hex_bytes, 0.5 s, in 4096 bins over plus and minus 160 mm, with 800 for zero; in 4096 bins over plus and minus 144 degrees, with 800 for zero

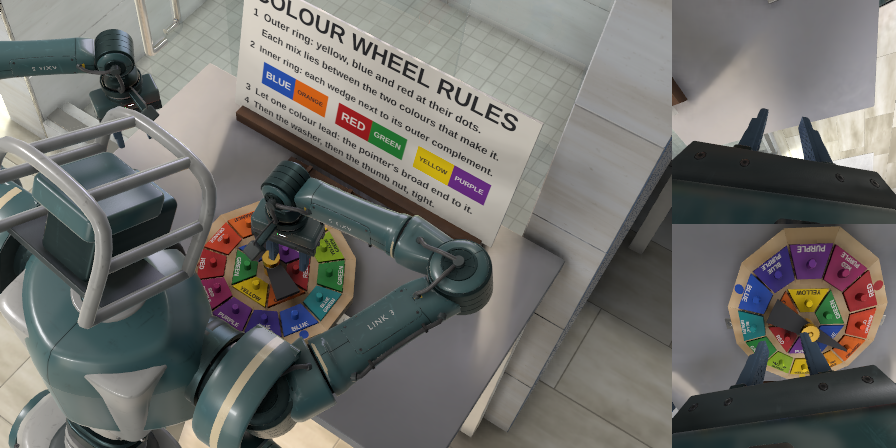R -32 1285 782, 1 100 1, -92 1 39, 45. L -320 1269 1026, 1 100 -1, -90 0 -44, 44. Base. Camera 1401, 3 83 55, 100 -4 0

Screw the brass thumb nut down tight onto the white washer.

9F822B6A280080080080180080080080080080099D800800800
